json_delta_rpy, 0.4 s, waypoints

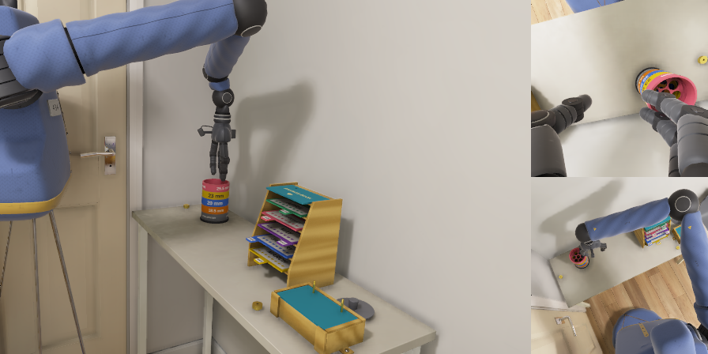R 650 245 216, 0 0 -100, 1 100 0, 75, tips 0 -54 176, 15 43 178, -15 44 178. Base. Camera 330 -1269 541, 30 93 -21, 95 -30 7

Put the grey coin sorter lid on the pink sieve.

{"arm": {"position": {"x": -13.0, "y": -132.2, "z": 6.4}, "rotation": {"roll": -0.2, "pitch": 0.5, "yaw": -0.1}, "grip": 0.31, "thumb": {"thumb_x": 0.0, "thumb_y": 16.7, "thumb_z": 0.1}, "index": {"index_x": 0.0, "index_y": -10.3, "index_z": 0.1}, "middle": {"middle_x": 0.0, "middle_y": -10.9, "middle_z": 0.1}}, "base": {"forward": -0.1, "left": 0.0, "turn_left": 0.0}}
